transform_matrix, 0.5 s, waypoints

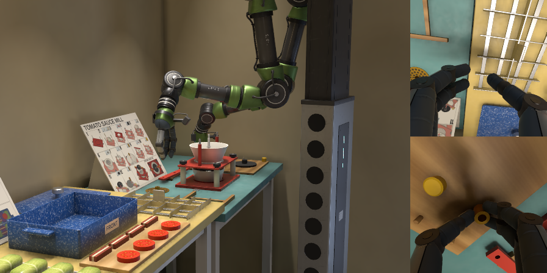R 508 -149 30, -6 4 -100, -87 49 7, 8, tips 0 -12 144, 12 14 146, -12 13 146. L 282 454 192, 0 0 -100, -21 98 0, 23, tips 0 20 145, 12 -20 146, -12 -20 146. Base. Camera -736 1902 536, 51 -85 -16, -86 -51 0
right matrix: -0.495 -0.867 -0.058 0.508 -0.869 0.494 0.035 -0.149 -0.002 0.068 -0.998 0.030; gripper: 0.008; thumb: 0.000 -0.012 0.144; index: 0.012 0.014 0.146; middle: -0.012 0.013 0.146
left matrix: -0.978 -0.210 -0.002 0.282 -0.210 0.978 -0.003 0.454 0.002 -0.003 -1.000 0.192; gripper: 0.023; thumb: 0.000 0.020 0.145; index: 0.012 -0.020 0.146; middle: -0.012 -0.020 0.146
base: 0.000 0.000 0.000

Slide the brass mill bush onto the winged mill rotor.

right matrix: -0.495 -0.867 -0.057 0.501 -0.869 0.494 0.035 -0.140 -0.002 0.067 -0.998 0.079; gripper: 0.000; thumb: 0.000 -0.002 0.140; index: 0.012 0.005 0.143; middle: -0.012 0.003 0.143
left thumb: 0.000 0.021 0.146
